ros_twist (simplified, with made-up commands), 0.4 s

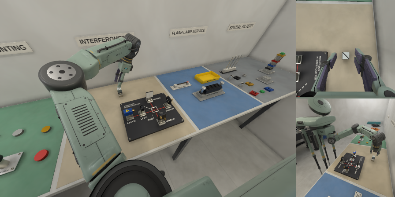R 793 -36 120, 1 46 -89, 100 1 1, 52. Base. Camera 232 -29 493, 67 -25 -70, -35 -94 0

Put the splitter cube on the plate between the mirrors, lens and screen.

twist: {linear: {x: 0.003, y: -0.001, z: -0.053}, angular: {x: 0.00, y: 0.00, z: 0.00}}
gripper: {position: 0.040}
cmd_vel: {linear: {x: 0.000, y: 0.000}, angular: {z: 0.000}}
